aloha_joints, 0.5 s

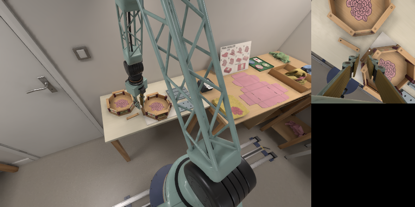R joints -10 38 129 -1 13 -20, 606 96 111, 0 0 -100, 50 -87 0, 28. Torso joints 163. Camera 51 183 807, 59 -23 -78, -36 -93 0
[-0.167, 0.659, 2.256, -0.013, 0.225, -0.346, 0.16, 0.163]

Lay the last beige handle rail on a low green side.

[-0.251, 0.691, 2.240, 0.017, 0.212, -1.056, 0.16, 0.163]
